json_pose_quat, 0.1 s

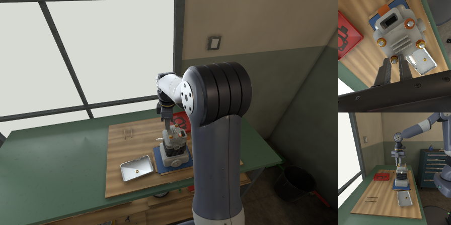R 527 16 234, -1 0 -100, -96 27 1, 18. Base. Camera 23 133 757, 73 -18 -65, -24 -97 0
{"arm": {"position": [0.527, 0.016, 0.234], "rotation": [0.004, 0.604, -0.797, -0.001], "gripper": 0.018}, "base": [0.000, 0.000, 0.000]}

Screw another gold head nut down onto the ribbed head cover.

{"arm": {"position": [0.527, 0.015, 0.234], "rotation": [0.004, 0.677, -0.736, -0.001], "gripper": 0.000}}
